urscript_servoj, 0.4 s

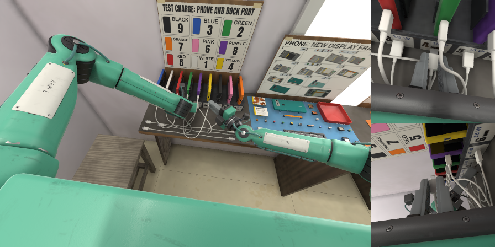R joints 59 42 -96 104 -66 -30 -141, 630 -43 115, 72 70 0, 0 0 -100, 11. L joints 92 19 -128 97 -149 57 -68, 681 79 31, 70 -1 -71, -1 -100 0, 15. Torso joints 649. Base. Camera 129 9 631, 58 8 -81, 14 -99 0
servoj([1.0289, 0.7361, -1.6727, 1.8214, -1.1483, -0.5306, -2.4548]) # right
rq_move(230) # right
servoj([1.6014, 0.3287, -2.2388, 1.6932, -2.6001, 0.9890, -1.1830]) # left
rq_move(221) # left
set_torso([0.649])
set_base([0.000, 0.000, 0.0000])

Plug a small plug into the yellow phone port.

servoj([1.0286, 0.7355, -1.6723, 1.8195, -1.1497, -0.5296, -2.4527]) # right
rq_move(255) # right
servoj([1.6004, 0.3229, -2.2369, 1.6634, -2.5876, 0.9683, -1.2000]) # left
rq_move(255) # left
